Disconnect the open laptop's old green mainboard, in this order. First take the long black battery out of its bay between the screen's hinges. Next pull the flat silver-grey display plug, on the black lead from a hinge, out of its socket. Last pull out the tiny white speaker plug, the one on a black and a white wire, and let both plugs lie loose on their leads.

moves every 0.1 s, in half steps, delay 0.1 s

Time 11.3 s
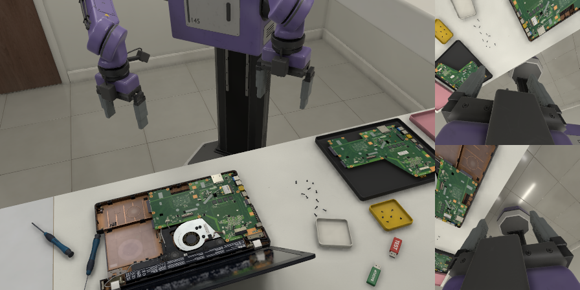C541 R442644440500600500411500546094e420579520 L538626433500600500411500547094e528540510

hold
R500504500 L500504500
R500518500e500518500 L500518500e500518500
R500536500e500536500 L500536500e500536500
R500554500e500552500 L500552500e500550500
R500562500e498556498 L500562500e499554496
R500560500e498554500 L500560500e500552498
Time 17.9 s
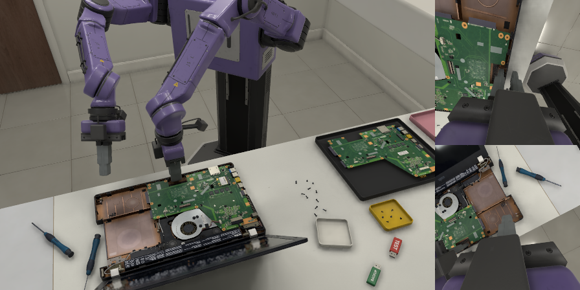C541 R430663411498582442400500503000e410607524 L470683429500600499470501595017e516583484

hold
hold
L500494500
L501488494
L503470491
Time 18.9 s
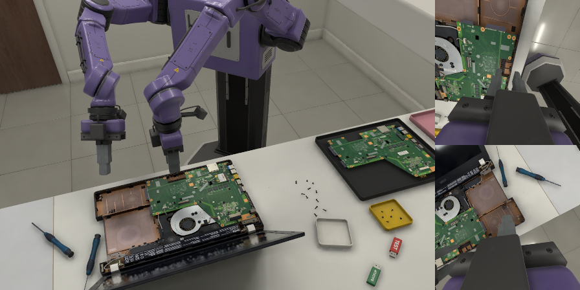C541 R431663411498582442400500503000e410607523 L470671424497600498470501595026e521580484

R531508479 L522478373485502519500
R545512468 L524482362483502521500
R551520465 L524484360483500521500
R549528468 L524482360483502523500
R538540474 L523484367483502521500
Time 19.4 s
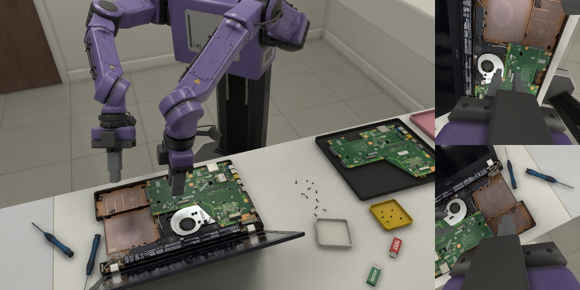C541 R439667405498582442400500503000e419611518 L475666395482597487471507595026e528589471

R527546481 L520486377483502519500
R516544489 L515502408486500514500
R509534494 L509518442491500510500
R504518497 L502524473495500505500
L500520488
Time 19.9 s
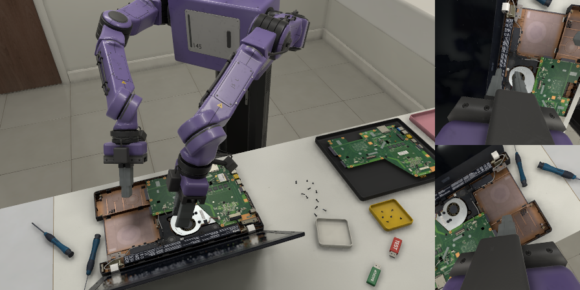C541 R444675403498582442400500503000e424617515 L479667377472594479471512595026e532602462

L499512496
L500508500
R500498500500498500500
hold
hold
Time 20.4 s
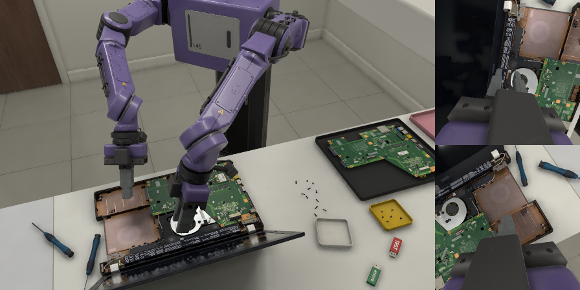C541 R444675402499582442400500502000e424617515 L479669376472594479471513595026e532603462

hold
R500510500 L501508496
R502520500 L503516491
R502532500 L506530485
R502538500 L507536481500498502500
R502538500 L507538483
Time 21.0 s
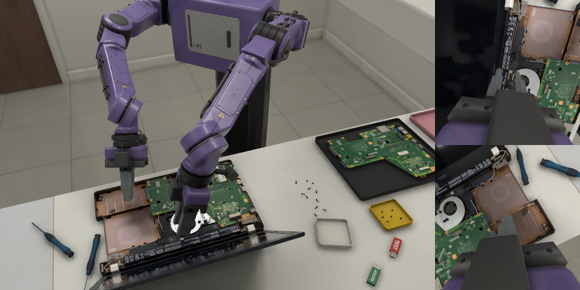C541 R444679402499582442400500502000e424620514 L479672375472594479471513595026e531608460

R502532500 L504530487
R500528500 L501524494
R500524502 L500518498
R500526502500500498500 L500514498
hold
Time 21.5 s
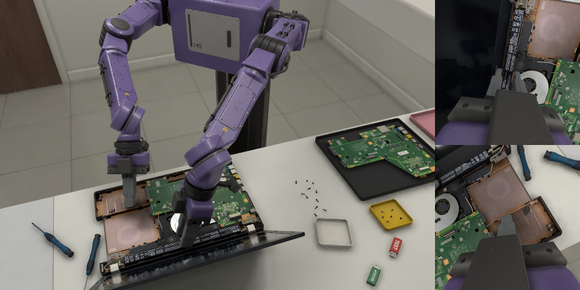C541 R444683402498581441400499502000e424622514 L480678373471593478470513594026e531612459

hold
hold
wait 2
R500528500 L497506494
L497508492
hold
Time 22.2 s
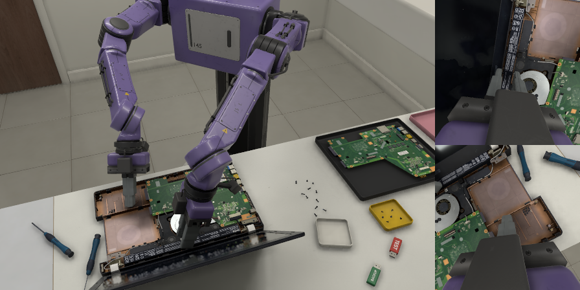C541 R444683402499580440400500502000e424622514 L480678373471593478470513594026e531614459

hold
hold
L498506498
L498508500500500498500
L498512498
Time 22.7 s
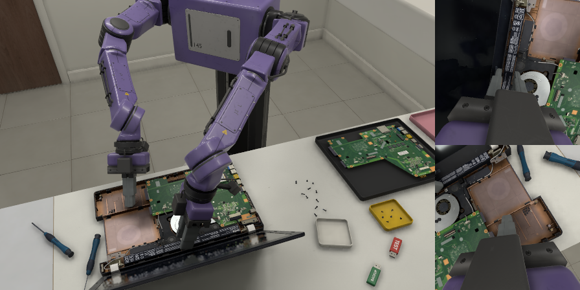C541 R444683402499580440400500502000e424622514 L480679373472593478470513594026e531614459

L497516496
L499518496
L499514496
L499510496
hold
hold
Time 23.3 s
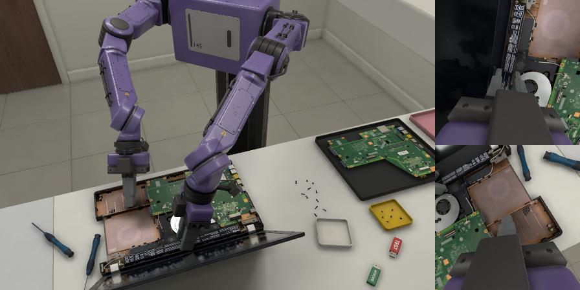C541 R444683402499580440400500502000e424622514 L480681373472593477470514594026e531614459

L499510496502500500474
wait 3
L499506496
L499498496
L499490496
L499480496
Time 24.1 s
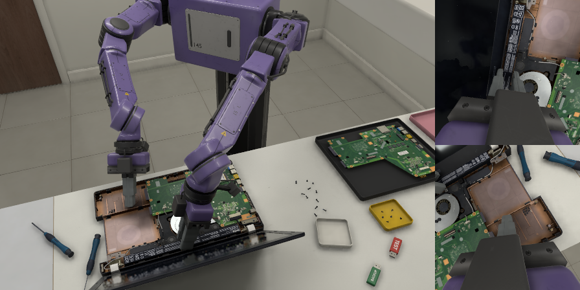C541 R444683402499580440400500502000e424622514 L480681373472593478470513594021e531614459

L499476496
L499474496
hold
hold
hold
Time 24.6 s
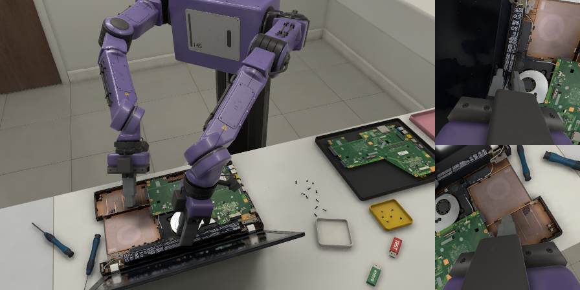C541 R444683402499580440400500502000e424622514 L480676373472593478470513594022e531612459

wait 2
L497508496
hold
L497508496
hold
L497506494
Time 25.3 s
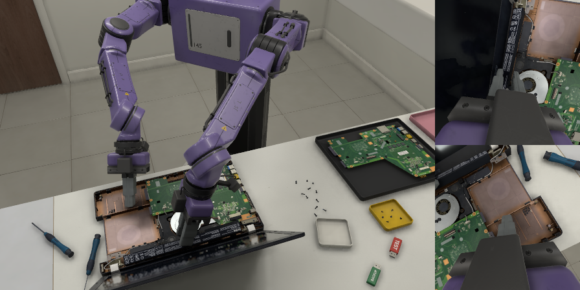C541 R444683402499580440400500502000e424622514 L480676374472594479470512595003e531612459

hold
hold
hold
R497504496500500500500 L498506498502500500500
L499506496502500500500
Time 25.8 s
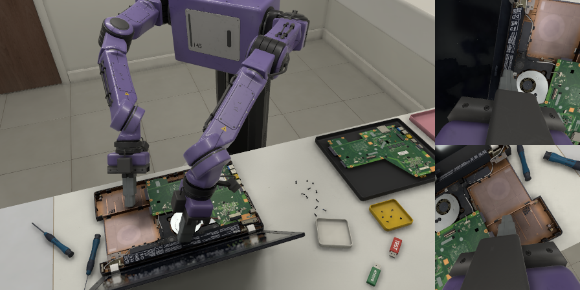C541 R444683402499580440400500502000e424622514 L480677373472594478470513594000e531613459

hold
hold
hold
L500500498498500500500
L500496498
hold
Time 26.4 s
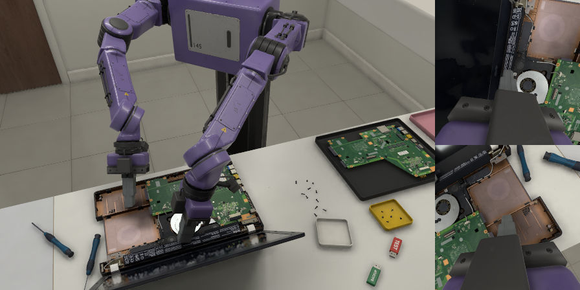C541 R444683402499580440400500502000e424621514 L480677373472594479470512595000e531612459

hold
hold
R500500500
hold
hold
hold
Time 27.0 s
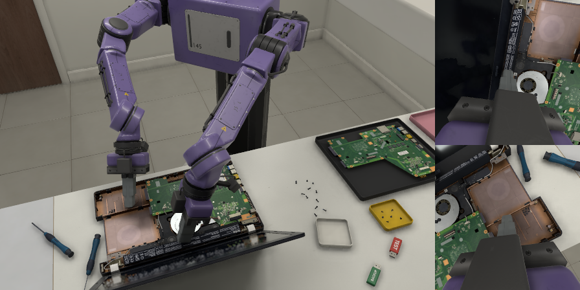C541 R444683402499580440400500502000e423621514 L480677372472594478470513594000e531612459

hold
L500500500500500500529
hold
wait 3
L500502500
L500508502
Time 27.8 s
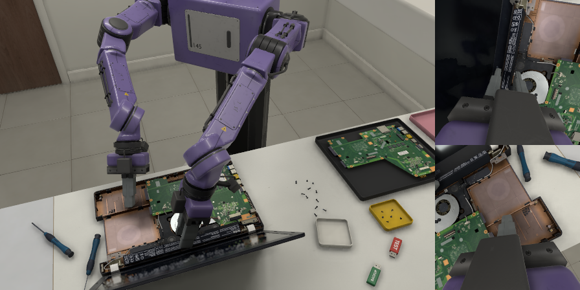C541 R444683402499580440400500502000e423621514 L480677372472594478470513594029e531612459

L500510502
L502510502
L502506500
hold
L500502500
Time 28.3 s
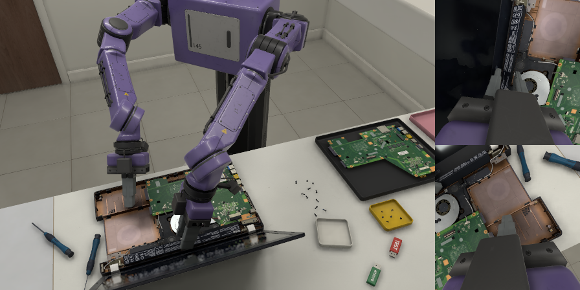C541 R444683402499580440400500502000e423621514 L480679373472594478470513594029e531612459

hold
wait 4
L500496502
L503494504
L503494504
hold
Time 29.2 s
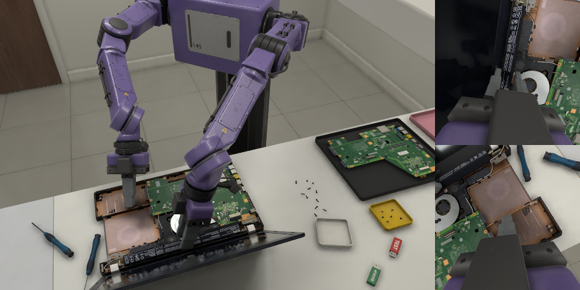C541 R444683402499580440400500502000e423621514 L481678373472593478470513594029e531611459

hold
L500500500
L500504500
L500508500
L500512500
L500514500
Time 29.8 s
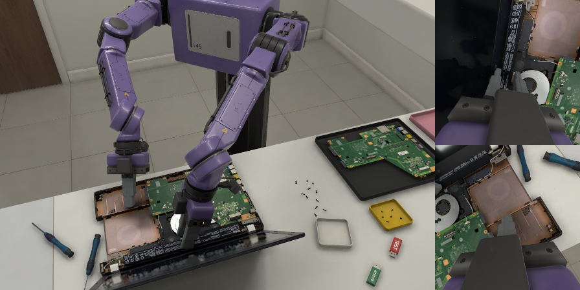C541 R444683402499580440400500502000e423621514 L481679373472594478470513594029e531611459

L500514500
L500514500
hold
hold
R500502498
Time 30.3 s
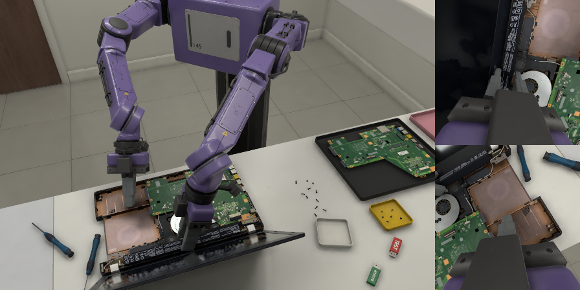C541 R444683402499580440400500502000e423621514 L481681373472593478470513594029e531612459

hold
hold
L500506500500500500471
hold
hold
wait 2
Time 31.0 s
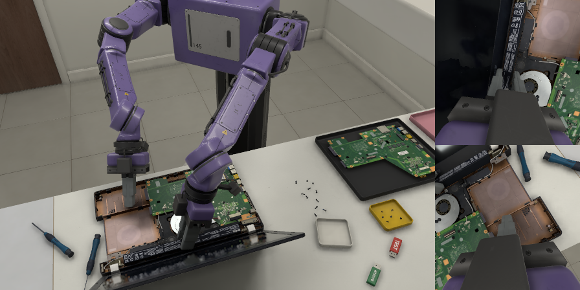C541 R444683402499580440400500502000e424621514 L481680373472593477469514594024e531611459

L500510502
L500506502
L500502502
L500500502
L500500502
hold
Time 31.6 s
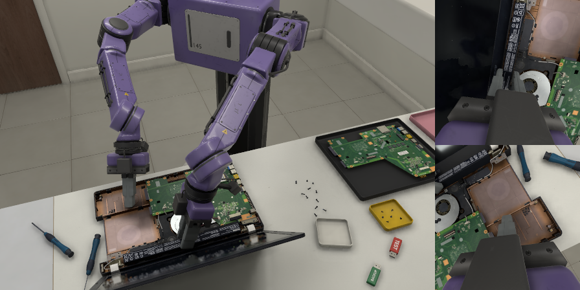C541 R444683402499580440400500502000e424621514 L481679373472593478469513594022e532611459

hold
hold
L500500500
L500496500
L500490500
L500488500
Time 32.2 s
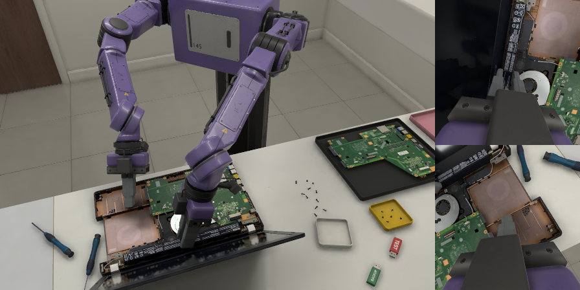C541 R444683402499580440400500502000e424621514 L481679373472593478469513594022e532611459

L500482500
L500478500
hold
hold
hold
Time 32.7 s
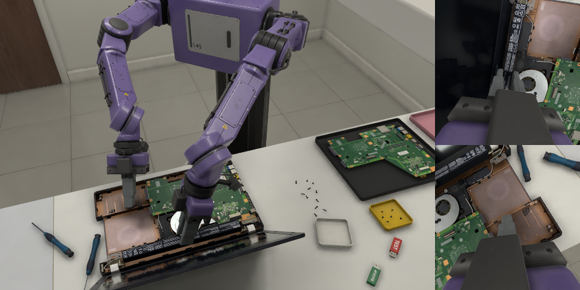C541 R444683402499580440400500502000e424621514 L481676373472593478470513594021e532609460

L500498500
hold
L500496502
L500486502
R500500500 L503476504
R500492500 L508466511500494500500
R500480500 L516462522500488500500
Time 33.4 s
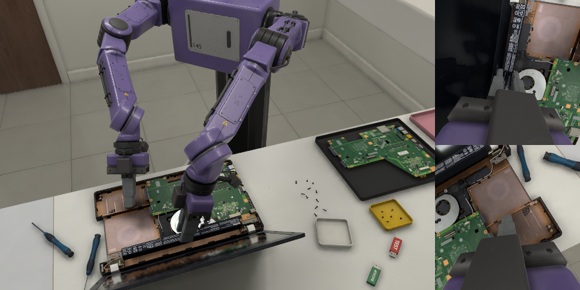C541 R444683402499580440400500502000e424621514 L481673374472593478469513594021e532606460

R500460500 L526468536502474500500
R500446502 L537478551502464500500
R499436504 L544488560502456500500
R499436506500500500540 L549494563500454500500
R494438515 L551496565500454500500
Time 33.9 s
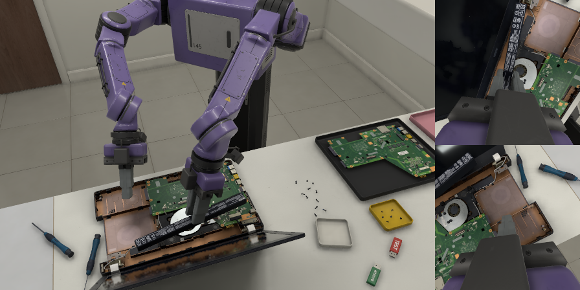C541 R443672402499580440400500502009e423616515 L489668384478593471445513583021e534586470

R492442526 L553498564500454500500
R484446541 L558498559502452498500
R479450556 L560500555502452498500
R474456565 L556502546502452500500
R473458569 L551504540500454500500
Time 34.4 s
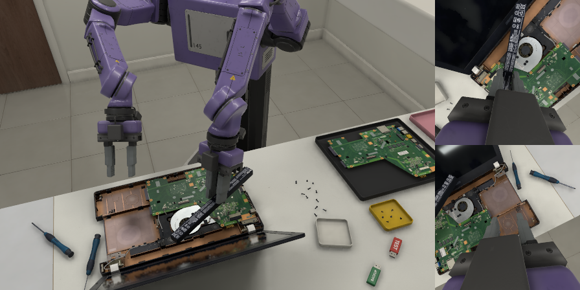C541 R440660411499580440400500502040e413605523 L501668396490593466419513558021e531574483

R473460571 L550504532500454500500
R473460571 L550504530500454498500
R473460573 L551506528502454500500
R473460571 L551506526502454500500
R475462569 L553508526500452500500
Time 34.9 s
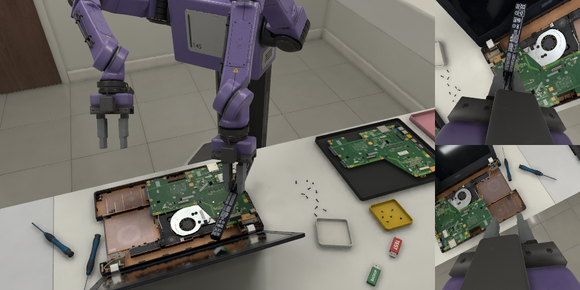C541 R434651427499580440400500502040e401596536 L512670403503594465404512526021e525572491

R476466565 L555510526500452498500e479500520
R480472552 L555510526500452500500e492498511
R485482535 L556510523502454500500e499498506
R495492517 L556512523502454500500e501498504
L554514522502454500500e504498499
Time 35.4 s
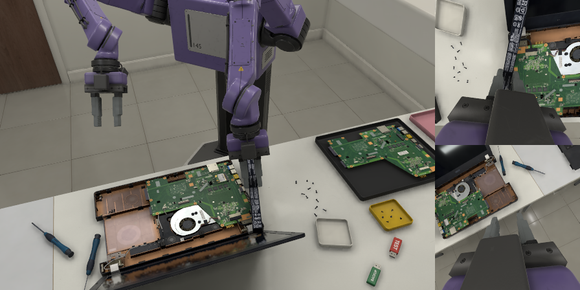C541 R430646437499580440400500502040e395593546 L524672409515593468401512491021e522571494

L546518519502460500500e505500493
R500500500 L535524515500470500500e500506490
L520534509500482500500e493512485
L509540507e491518481
L503538504e491518483
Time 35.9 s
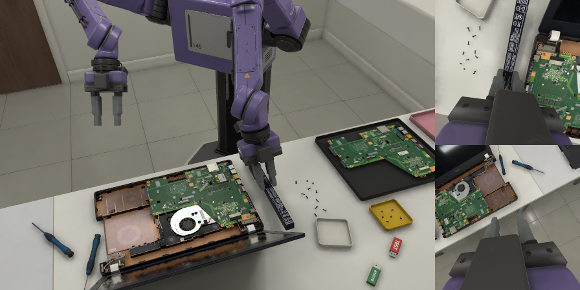C541 R430645437499580440400500502040e395592546 L531678412521594472406513470021e522573491

L500530502e494514487
L500518500e495510493
L500508500e495504497
Le496504499
hold
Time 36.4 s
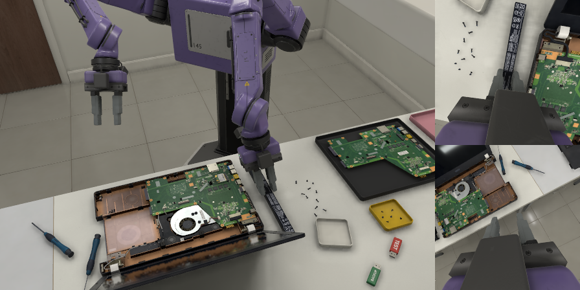C541 R430645438499580440400500502040e395592546 L531681412521594472405512470021e521574490

hold
L500500498
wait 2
L500500500
hold
L500500500500500500513
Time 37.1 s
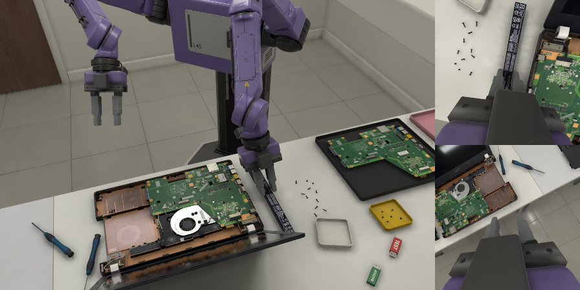C541 R430645437499580440400500502040e395592546 L531681412521594472405512470021e521575490

hold
hold
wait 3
L500494502
L498486502
L498466500
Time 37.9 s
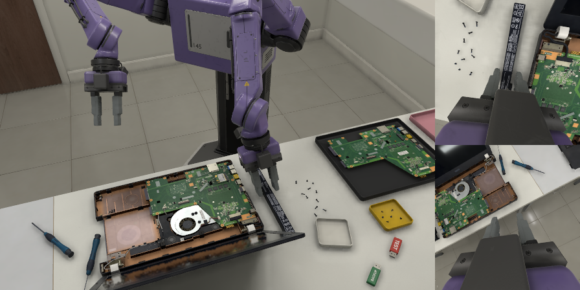C541 R430646437499580440400500502040e395592546 L531681412521594472405512470034e521574490

L493450495
L476446480507500505500
L455456463514500512500
L432468442523498518500
L418476430526498522500
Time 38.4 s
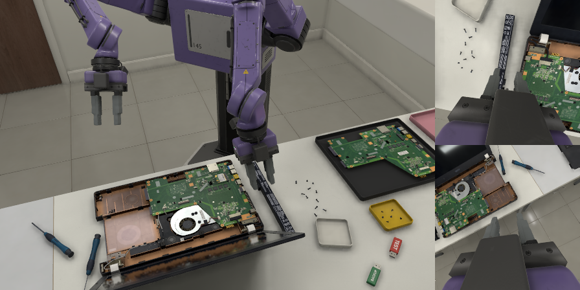C541 R430645438499580440400500502040e395592546 L524671406516596479405509470034e526573488

L415480429528498524500
L425484437524498522500
L448500456517498517500
L467518473
L486524488
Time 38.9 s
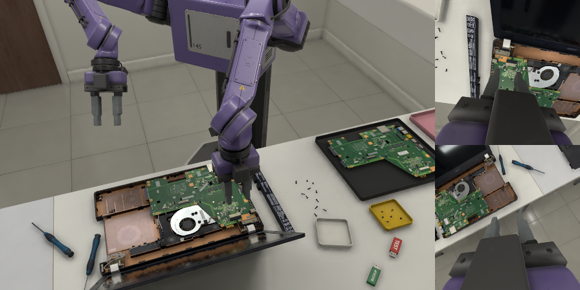C541 R430646437499580440400500502040e395592546 L510669394502600495405501469034e531585472

L493520495
L498512498
L500508500
L500504500
hold
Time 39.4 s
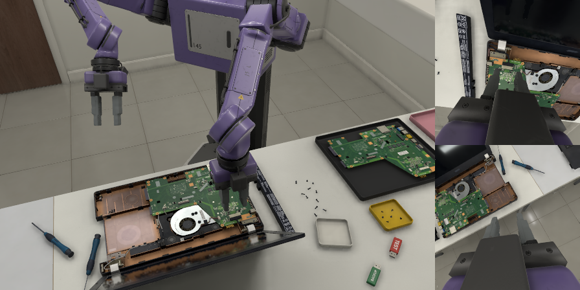C541 R430646437499580440400500502040e395592546 L509672393502600495405500470034e530587471

hold
L501508496
L505518491
L506534487
L506542489
L503542493
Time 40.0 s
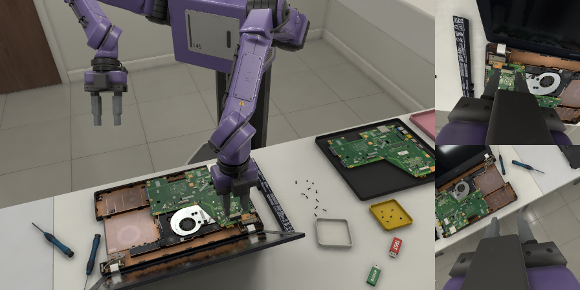C541 R430646437499580440400500502040e395592546 L510677392502600495405500470034e530590469

L502532498
L500520500
L500512500
hold
L500504500
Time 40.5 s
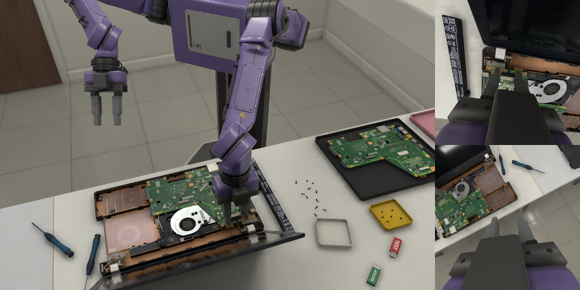C541 R430645437499580440400500502040e395592546 L510682391502600495405500470034e530592467

L500504500502500500500
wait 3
L500504500500500500466
hold
L500506500
hold
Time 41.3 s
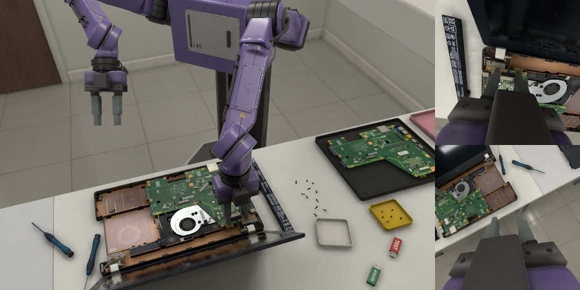C541 R430645437499580440400500502040e395592546 L510682391502600496405500470034e530593467

hold
hold
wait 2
L500506500498500500500
L500506500492500499500
L500506500485500496500
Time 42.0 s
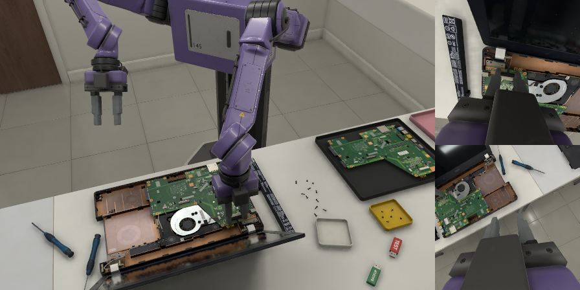C541 R430645438499580440400500502040e395592546 L510681391502600494405500470029e530592468

L500506500481500493500
L500506500481500493500
L500506500487500496500
hold
hold
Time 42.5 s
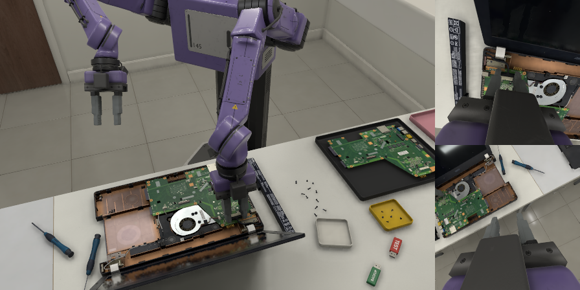C541 R430645438499580440400500502040e395592546 L510681391505598482405500470029e526588472

hold
hold
L500498500
L500490500500498500500
L498490498500484500500
L493494495500470500500
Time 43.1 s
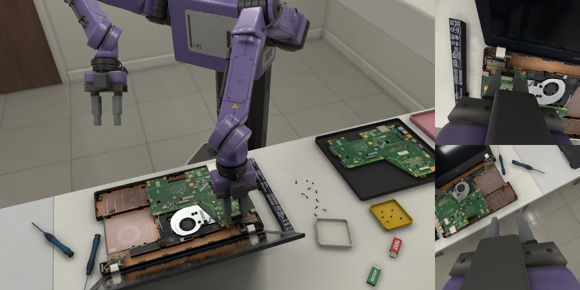C541 R430646437499580440400500502040e395593546 L510680391506598483405500467029e526588473

L491496493502458500500
L492500491502454500500
R500500500 L492500489502454500500
L494500489500456502500
L494500489500456502500
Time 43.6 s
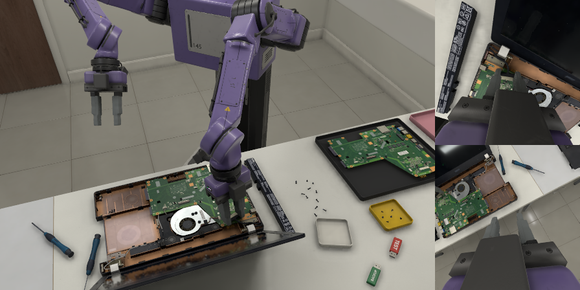C541 R430645437499580440400500502040e395592546 L508680389511599487421500438029e522593471

L494498489500454502500
L496500488502454502500
L496500488502454502500
L498500488500456502500
L498500488500456500500
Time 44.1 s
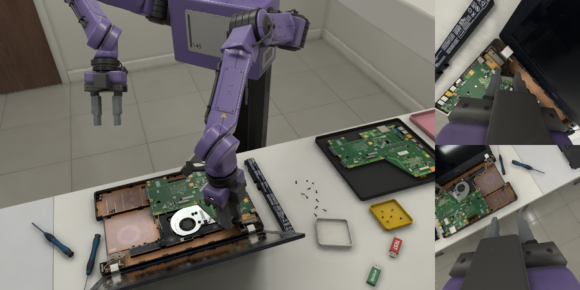C541 R430645437499580440400500502040e395592546 L507680386513599492447500415029e522600468

L498502488500456502500
L498504488500458502500
L501508492500470502500
L501508496500484500500
hold
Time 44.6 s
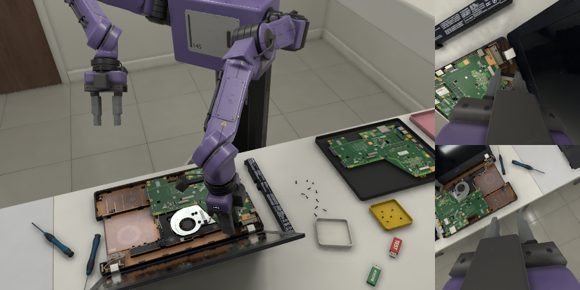C541 R430645437499580440400500502040e395592546 L507681384514599496472500404029e523606465

hold
hold
L500502502500500500510
L500502500500500500506
hold
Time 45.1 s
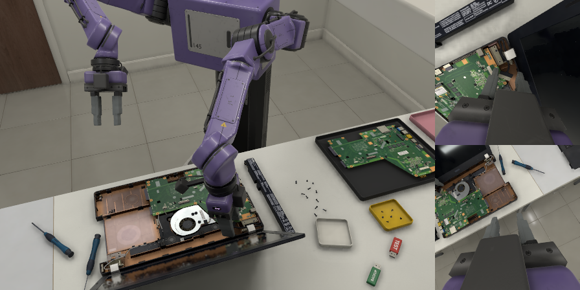C541 R430645437499580440400500502040e395592546 L507681384514599496472500404035e523607465

L500502500
hold
hold
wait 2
L500492500
L498480500500500500480
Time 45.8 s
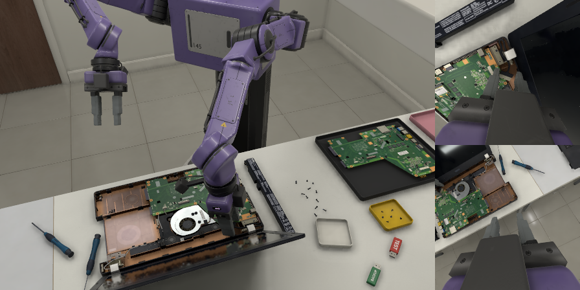C541 R430645437499580440400500502040e395592546 L507681384514599496472500404035e523607465

L492458503
L483446509500504500500
L472452513500516500500
L462470516500530500500
L451484520502540500500
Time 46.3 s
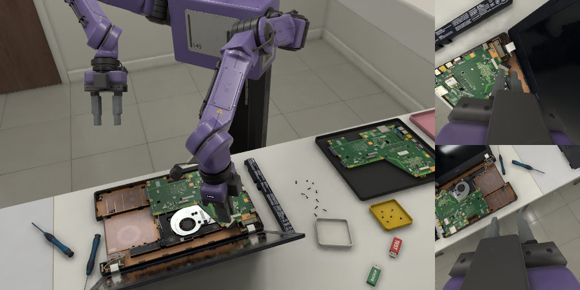C541 R430645437499580440400500502040e395592546 L503672386514599495465500406015e522602467

L441490524502544502500
L435490527500546502500
L434490529500546502500
L434490529500546500500
L434490529500544500500
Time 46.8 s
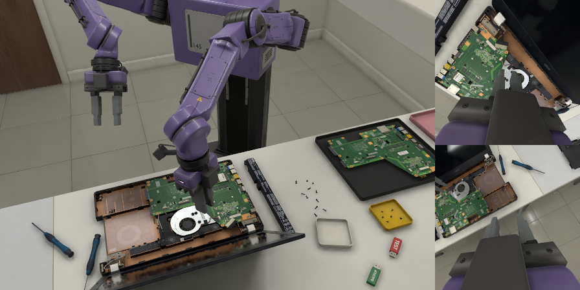C541 R430645437499580440400500502040e395592546 L489670392511599491435500424015e517599472

L434490529500544502500
L434490529502544502500
L434490529502544502500
L434490529500544500500
L437492526500546500500
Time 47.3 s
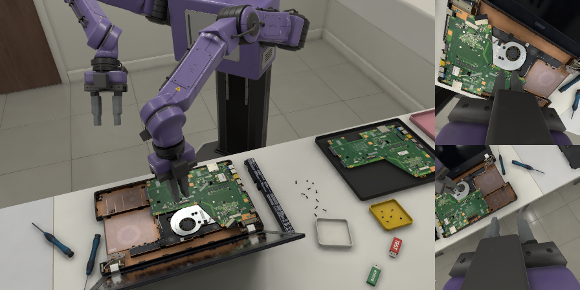C541 R430645437499580440400500502040e395592546 L474668398507599489413500450015e513598475

L445494523500542502500
L459508519502530502500
L472522513500516502500
L485526507500506500500
L494522503
